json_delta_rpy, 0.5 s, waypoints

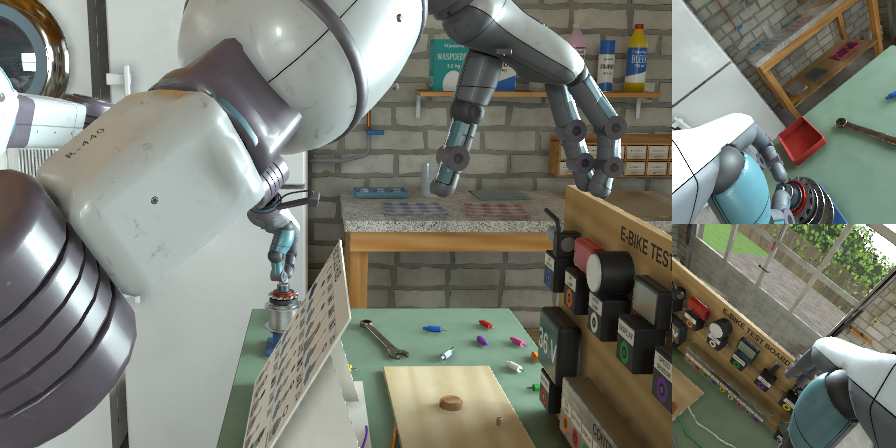R 695 -367 473, 0 0 -100, 100 0 0, 119, tips 21 -14 152, 30 130 154, 6 130 155. L 582 468 144, -1 0 -100, -31 -95 0, 3, tips 22 -41 134, 28 -73 136, 9 -56 79. Base. Camera 389 -1052 584, 19 96 -21, 98 -19 1

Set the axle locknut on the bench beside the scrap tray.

{"right": {"position": {"x": 0.1, "y": 0.0, "z": 0.0}, "rotation": {"roll": 0.0, "pitch": 0.0, "yaw": -0.1}}, "left": {"rotation": {"roll": -0.7, "pitch": -0.3, "yaw": -52.0}, "grip": 0.08, "thumb": {"thumb_x": 1.6, "thumb_y": 3.4, "thumb_z": 0.0}, "index": {"index_x": -1.1, "index_y": -5.5, "index_z": 0.0}, "middle": {"middle_x": 0.0, "middle_y": 1.5, "middle_z": 5.5}}, "base": {"forward": 0.1, "left": -0.3, "turn_left": 0.0}}
